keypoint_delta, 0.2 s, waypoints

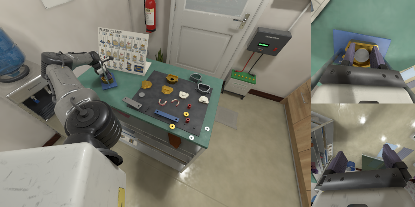R 357 379 -369, 0 100 0, 12 0 -99, 94. L -355 623 739, 32 94 14, 40 0 -92, 41. Base. Head 83 53. Camera 678, 0 80 61, 100 0 0

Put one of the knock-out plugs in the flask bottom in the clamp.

R500500500 L500504500495499509503499491 E500500
